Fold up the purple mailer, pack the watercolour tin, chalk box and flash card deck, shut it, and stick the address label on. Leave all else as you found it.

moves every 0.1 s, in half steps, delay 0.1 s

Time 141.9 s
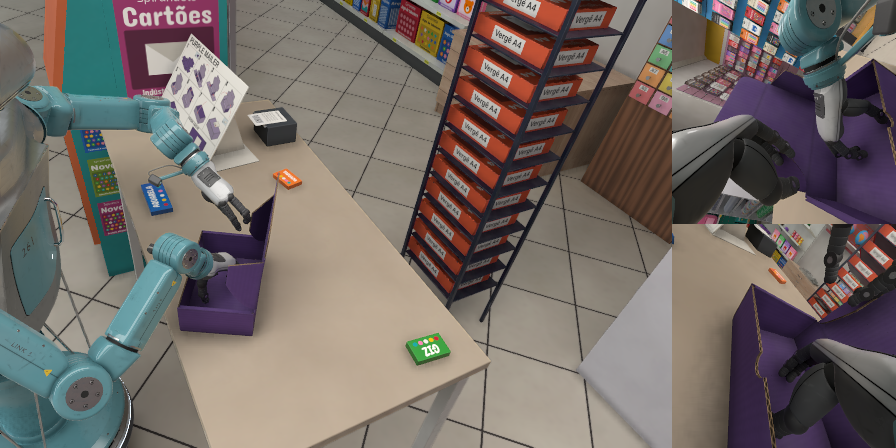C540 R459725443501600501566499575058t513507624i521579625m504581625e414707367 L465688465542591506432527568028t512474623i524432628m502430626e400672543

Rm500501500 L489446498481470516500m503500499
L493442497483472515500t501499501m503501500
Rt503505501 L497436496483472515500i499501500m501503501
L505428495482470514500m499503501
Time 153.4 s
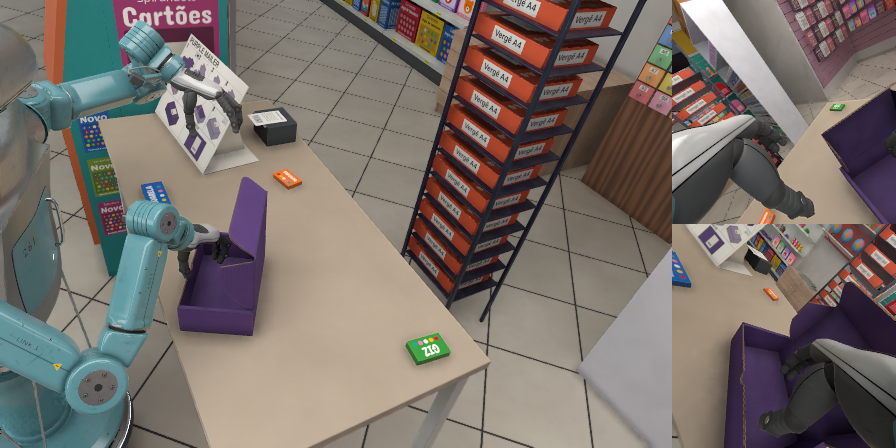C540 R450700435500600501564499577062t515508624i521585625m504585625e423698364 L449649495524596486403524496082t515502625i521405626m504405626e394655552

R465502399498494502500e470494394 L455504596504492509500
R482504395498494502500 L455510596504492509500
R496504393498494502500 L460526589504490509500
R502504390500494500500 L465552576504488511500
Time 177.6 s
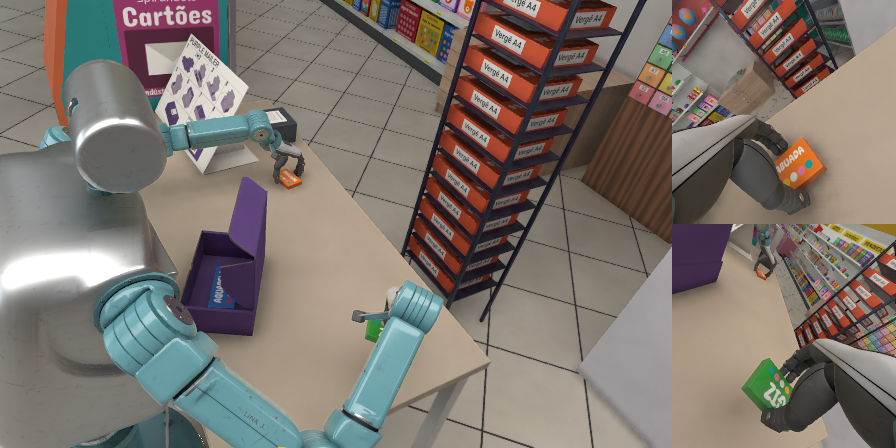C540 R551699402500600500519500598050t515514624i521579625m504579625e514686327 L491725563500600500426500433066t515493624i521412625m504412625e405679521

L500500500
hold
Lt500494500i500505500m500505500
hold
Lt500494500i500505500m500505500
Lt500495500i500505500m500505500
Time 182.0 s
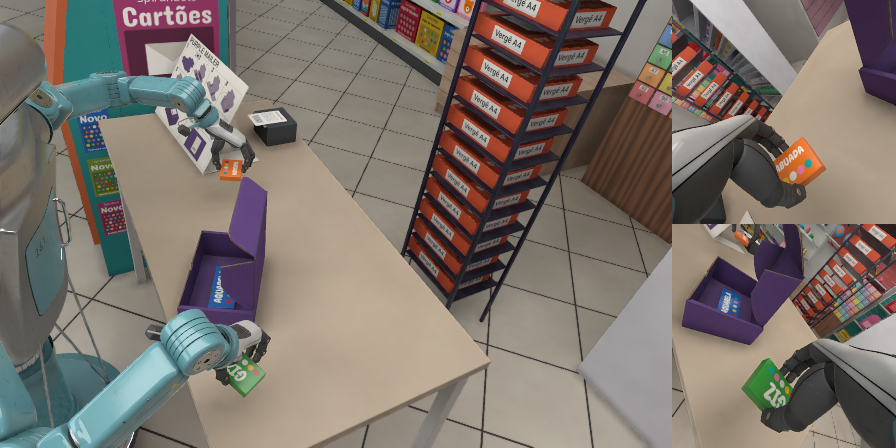C540 R478698376501600500558500581050t515514624i521579625m504579625e414686323 L453697528500600501400500493050t514486624i521421625m504420625e368668563

Rt500513499i499490499m501494499 B492511488
hold
hold
hold
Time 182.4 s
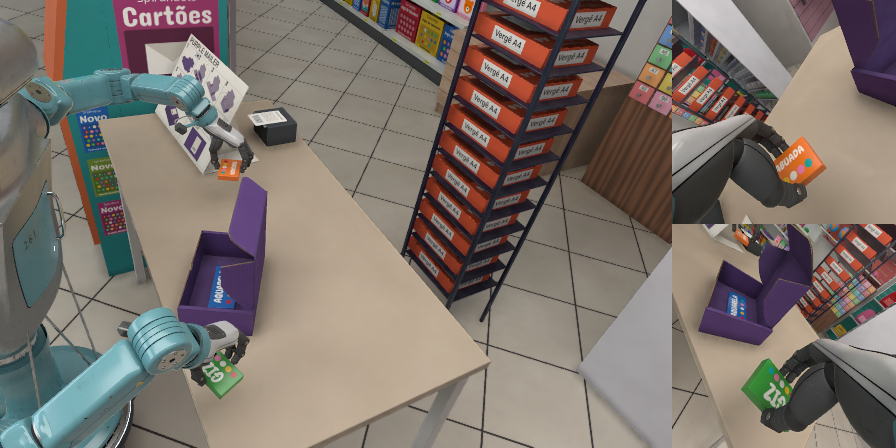C540 R471698375501600500562500578050t515513624i521578625m504579625e404686325 L452697528500600500400500497050t515486624i521421625m504420625e369668567

hold
hold
hold
R464502527498500498500
R426504553495498497500
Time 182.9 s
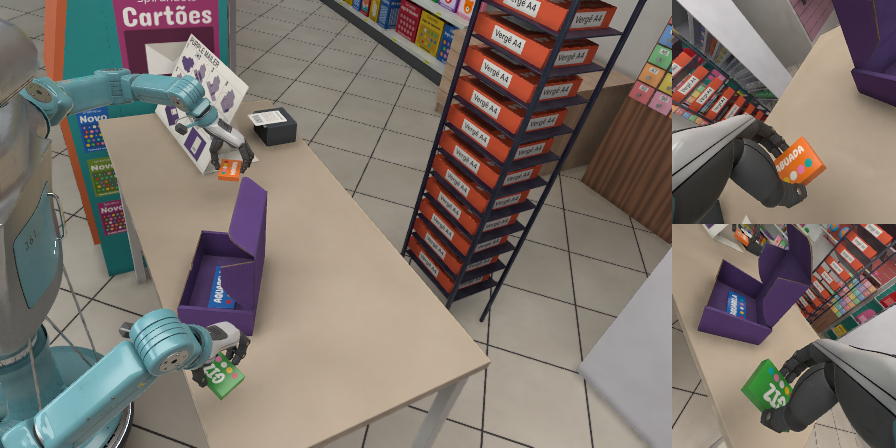C540 R471699375500600500562500579050t514513624i521578625m505578625e405686325 L453697528500600501400500497050t515486624i521421625m504420625e369668567

R408504564493498495500
R411504566493500495500
R420504574493502495500t501515498i499492499m500496499
R430504582493506495500
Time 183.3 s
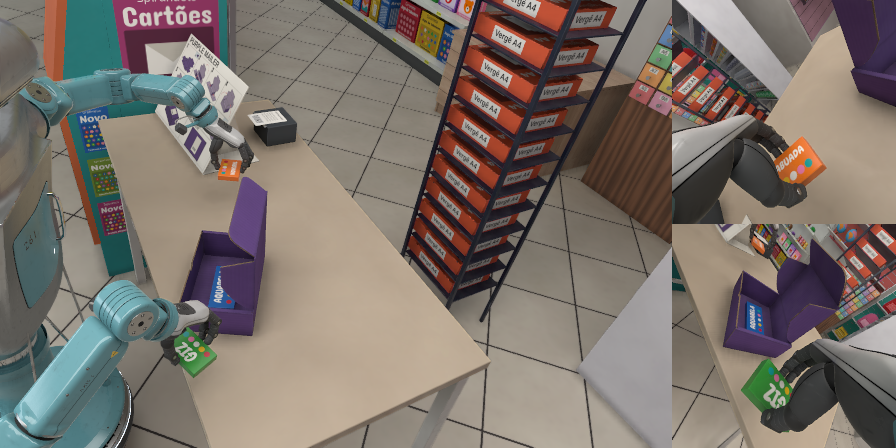C540 R455699387504600495561501579050t514513624i521578625m505578625e400689323 L452697528500600501400500497050t515486624i521421625m504420625e369668567

R453502594493514495500
R473500603495522495500
R488498610495528495500e586494600
R496498611495530495500e590466597
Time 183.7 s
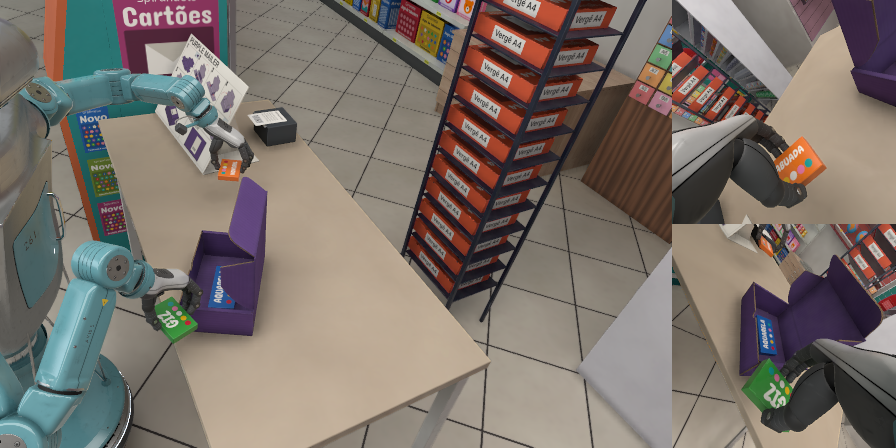C540 R445700403507599490567503574050t514513624i520578625m504579625e410693336 L452697528500600501400500497050t515486624i521421625m504420625e369668567

R507498602495532495500e583448596
R513500591495534497500e571444595
R522498575497536496500e555444585
R528500562497538496500e543446575
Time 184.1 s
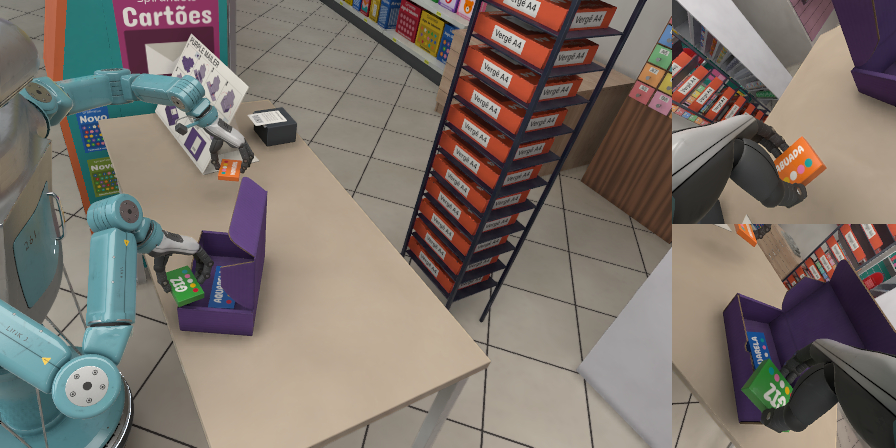C540 R445700427507598483584503554050t514513624i520578625m504579625e427684357 L452697528500600501400500497050t515486624i521421625m504420625e369668567

R534500549497538496500e531452567
R538500542497538496500e522458561
R540498537497536496500e515464558
R539500535497536496500e513460559
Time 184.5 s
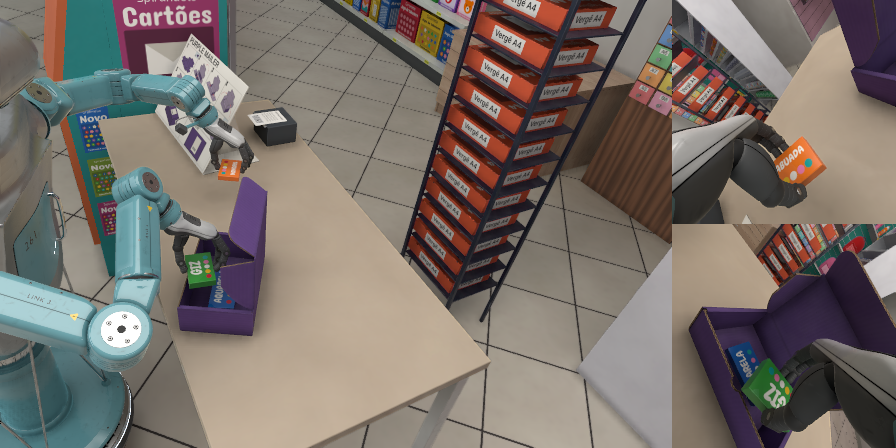C540 R452700438504598479596502529050t514513624i520578625m504579625e435674372 L452697528500600501400500497050t515486624i521421625m504420625e369668567

R539500535498536498500e509456557
R537500534498534498500e506458556
R522498520500522498500e503474536
R507500507
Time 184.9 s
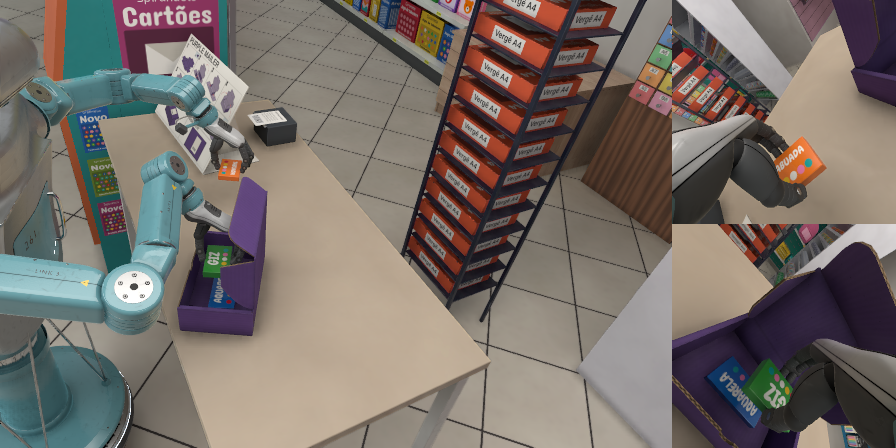C540 R460700445500597476600501503050t514513624i520578625m504579625e437665384 L452697528500600501400500497050t515486624i521421625m504420625e369668567

R502498500
hold
hold
R504520499500500498500e499500496
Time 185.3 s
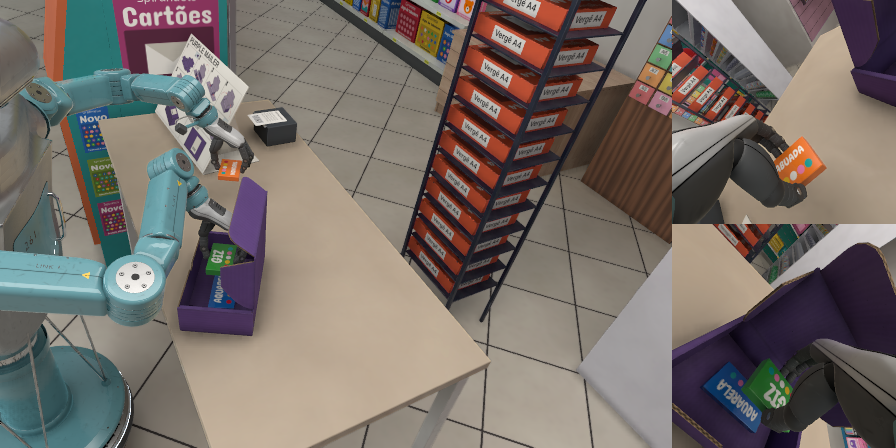C540 R461699446499597476600500499050t514513624i520578625m504579625e437664385 L452697528500600501400500497050t515486624i521421625m504420625e369668567

R506542499e500498492
R508552499e502496491
R506550499e503496493
R502548498e499506496
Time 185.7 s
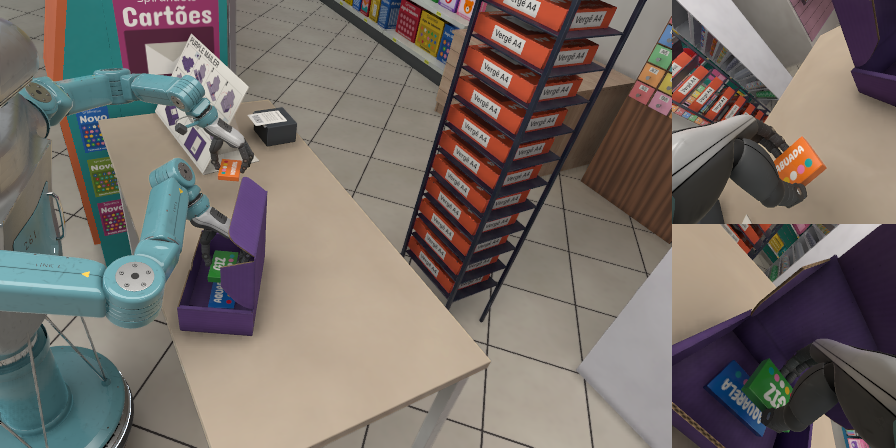C540 R462706446500597476600499499050t514513624i520578625m504579625e437664384 L452697528500600501400500497050t515486624i521421625m504420625e369668567

R500546498
R500540500
R500532500
R500524500
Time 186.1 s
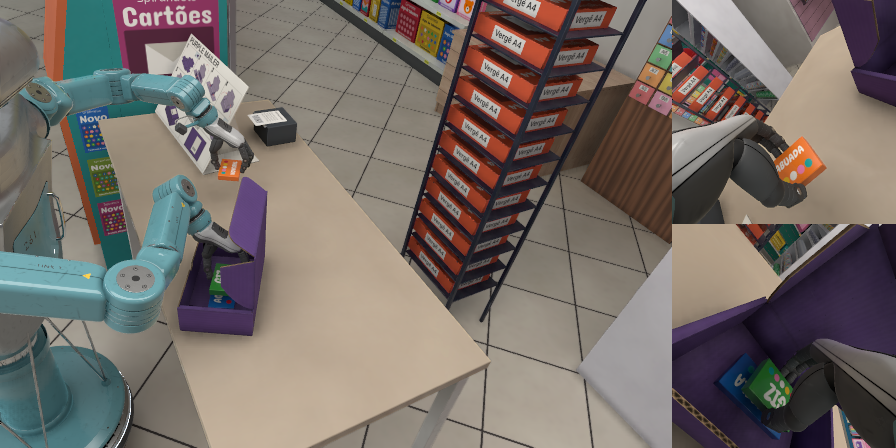C540 R463716446500597476600500499050t514513624i520578625m504579625e436667384 L452697528500600501400500497050t515486624i521421625m504420625e369668567

R500518500
R500510500
hold
hold
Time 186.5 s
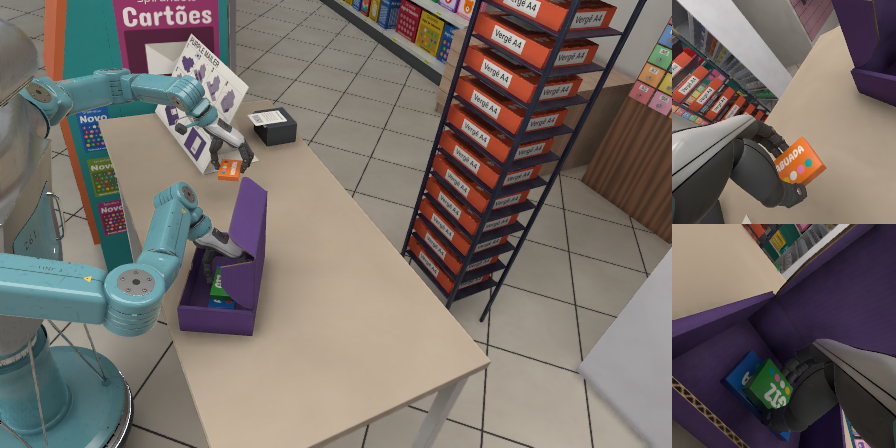C540 R463719446500597476600499499050t514513624i520578625m504579625e436668384 L452697528500600501400500497050t515486624i521421625m504420625e369668567

R500500500
hold
Rt503514498i501491499
hold
R500500500
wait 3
Rt500510499i500494499m500497499
R500504500t500503500i500498500m500499500
Rt500499500i500501500m500501500
R500504500t500499500i500501500m500501500
Rt500498500i500502500m500502500
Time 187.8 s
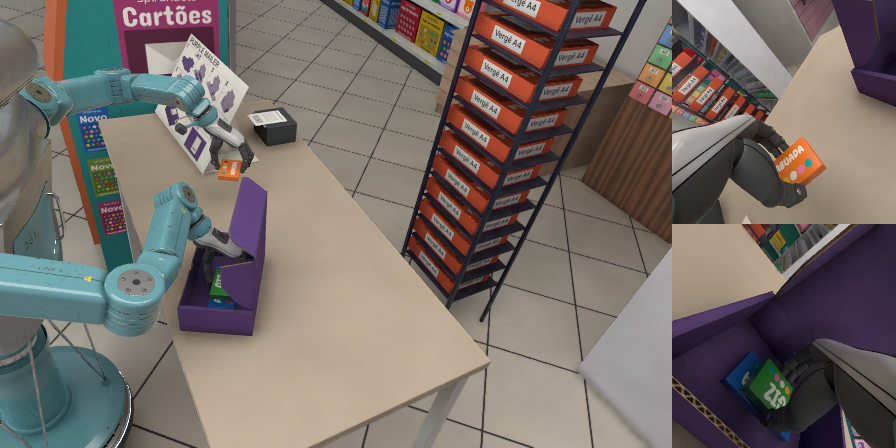C540 R463719446500597476600499499052t515512624i521579625m504579625e436669384 L452697528500600501400500497050t515486624i521421625m504420625e369668567

Rt500498500i500502500m500503500
Rt500494500i500507500m500506500
Rt500495500m500506500
Rt500497500
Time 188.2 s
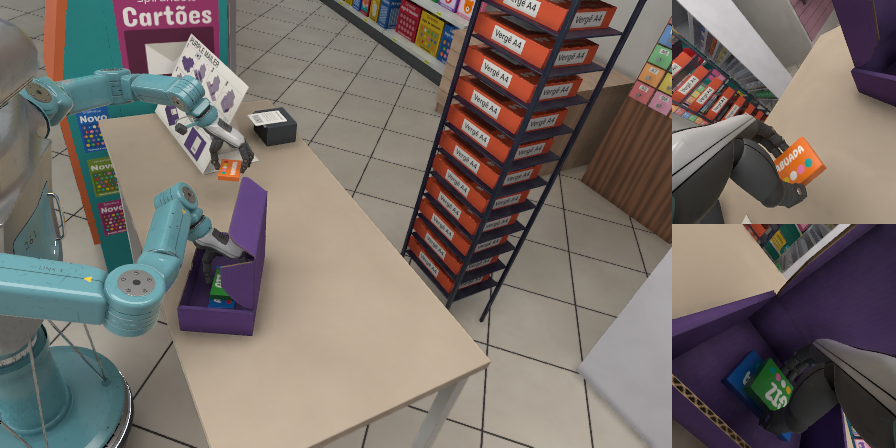C540 R463720446500597476600500499057t515510624i521581625m504582625e436669384 L452697528500600501400500497050t515486624i521421625m504420625e369668567

hold
hold
R500496498
R500486498
R498450500e506470501
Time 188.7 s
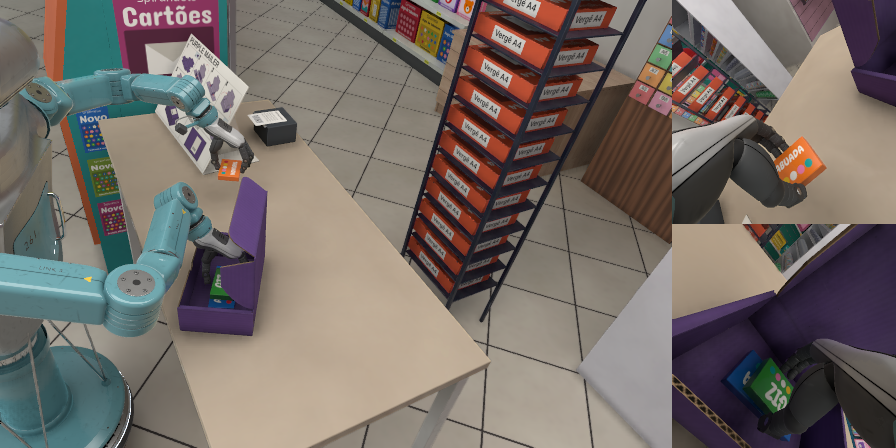C540 R463720446500597476600500499066t515506624i521587625m504587625e436669384 L452697528500600501400500497050t515486624i521421625m504420625e369668567

R494418499500498500500e514434497 L498500490
R482408491502492502500e515412481 L491500455500502500500
R472424479504484501500e511414459 L486502415
R459454465509474502500e504438436 L482502395500504500500
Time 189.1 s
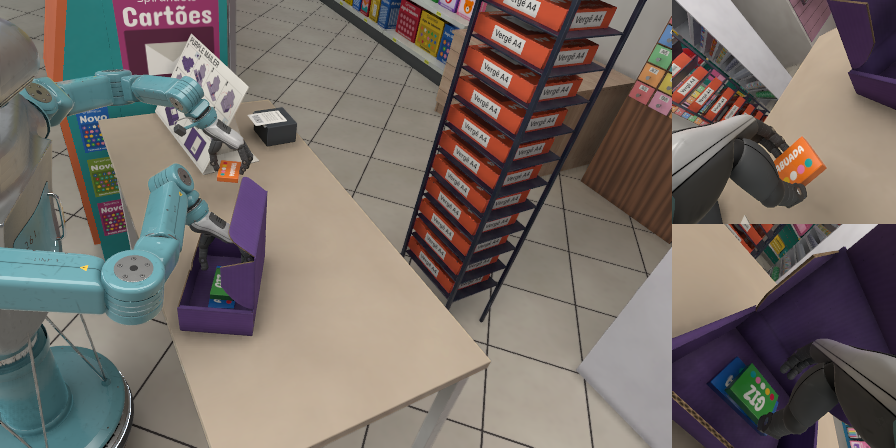C540 R462708445501597476600499501066t515506624i521587625m504587625e438657382 L452697527500600501400500497050t515486624i521421625m504420625e371669566

R451484456511468504500e498474415 L480504396
R450496448511464506500e492498404 L481502398
R452498442513464506500e483506389 L482502404498504500500
R458500427516466507500e467516370 L482508434
